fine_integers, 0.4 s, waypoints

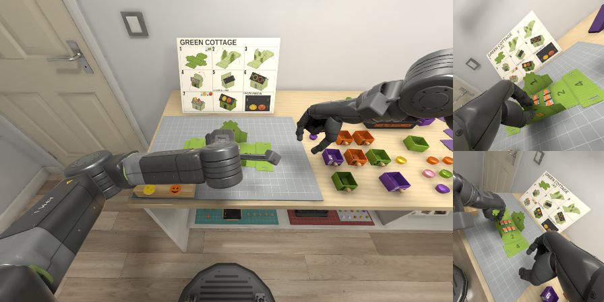R 404 -205 181, -7 12 -99, 87 49 0, 19, tips 15 23 125, 15 71 125, 7 44 74, -10 40 66, -21 39 59. L 447 -2 87, 28 1 -96, -96 -4 -28, 0, tips 15 -39 124, 24 -50 125, 6 -53 125, -10 -43 56, -22 -42 51. Base. Head 0 45. Camera 108 -2 493, 65 0 -76, 0 -100 0
40398,-20517,18139,-15263,-26058,-1098,1902,1504,2315,12459,1503,7079,12516,665,4356,7408,-979,4005,6587,-2111,3940,5911,44705,-190,8730,-21137,20201,-2903,0,1459,-3936,12385,2360,-5021,12533,561,-5286,12497,-987,-4297,5565,-2191,-4183,5062,0,0,0,-6,7871

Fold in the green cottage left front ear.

40408,-20535,18141,-15264,-26059,-1104,1845,1491,2327,12458,1492,7042,12509,662,4366,7429,-986,4007,6552,-2158,3937,5839,44699,-204,8714,-21123,20206,-2892,243,1427,-3640,12428,2375,-5354,12565,570,-5624,12537,-997,-4322,5550,-2127,-4101,5101,1,7,2,10,7865
